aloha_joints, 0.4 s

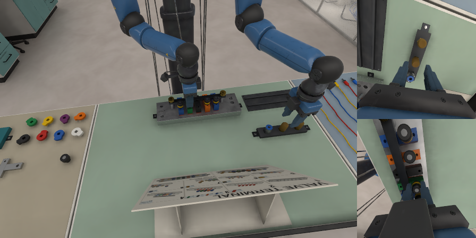R joints -42 3 94 0 -97 -54, 360 33 91, 0 0 -100, 100 10 0, 23. L joints 26 13 81 0 -94 -105, 472 406 88, 0 0 -100, 98 19 0, 42. Torso joints 830. Base. Camera 870 23 659, -60 -5 -80, 1 100 -7
[0.453, 0.222, 1.413, -0.001, -1.633, -1.828, 0.45, -0.727, 0.048, 1.643, -0.002, -1.691, -0.941, 0.24, 0.830, 0.000, 0.000, 0.000]

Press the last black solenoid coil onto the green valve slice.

[0.453, 0.222, 1.412, -0.002, -1.632, -1.828, 0.45, -0.727, 0.048, 1.641, -0.002, -1.689, -0.941, 0.40, 0.830, 0.000, 0.000, 0.000]
